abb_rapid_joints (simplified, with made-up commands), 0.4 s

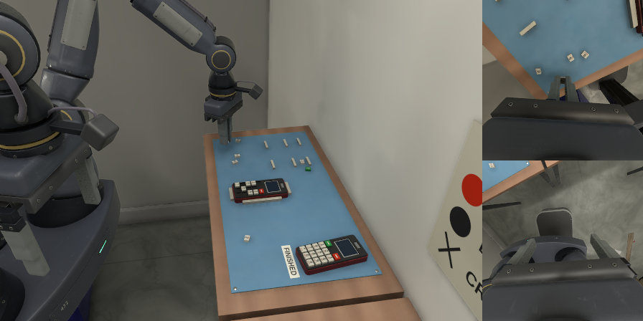R joints -15 -2 21 114 -16 80 41, 285 -119 218, 0 0 -100, 0 -100 0, 110. L joints 27 15 -1 109 -24 48 -32, 368 404 39, 0 0 -100, -33 -94 0, 9. Torso joints 524. Base. Camera 559 -406 533, -15 81 -56, 99 17 -3
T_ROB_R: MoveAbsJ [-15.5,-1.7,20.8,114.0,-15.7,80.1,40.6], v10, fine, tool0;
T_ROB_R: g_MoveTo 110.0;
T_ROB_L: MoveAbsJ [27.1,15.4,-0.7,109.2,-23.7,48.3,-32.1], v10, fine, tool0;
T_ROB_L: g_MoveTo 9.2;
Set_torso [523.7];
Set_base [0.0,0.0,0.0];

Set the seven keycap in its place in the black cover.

T_ROB_L: MoveAbsJ [20.2,18.5,10.3,108.9,-29.3,52.8,-42.1], v300, fine, tool0;
T_ROB_L: g_MoveTo 6.4;
Set_base [-0.1,0.0,0.0];
